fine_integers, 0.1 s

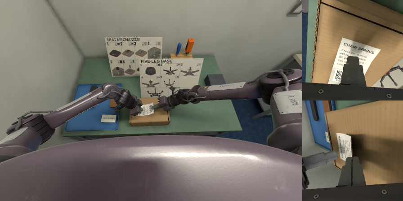R 425 -29 932, -1 77 -64, 1 -64 -77, 0. L 417 52 928, 9 -34 -94, 96 27 -1, 0. Base. Camera 120 -3 1632, 46 -1 -89, -3 -100 0
42527,-2921,93189,-22673,-120,62,0,41692,5241,92796,17110,22659,-3201,0,0,0,0

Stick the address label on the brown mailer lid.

42540,-2934,93198,-22683,-114,48,0,41683,4899,91027,17081,22630,-3166,0,20,-10,5
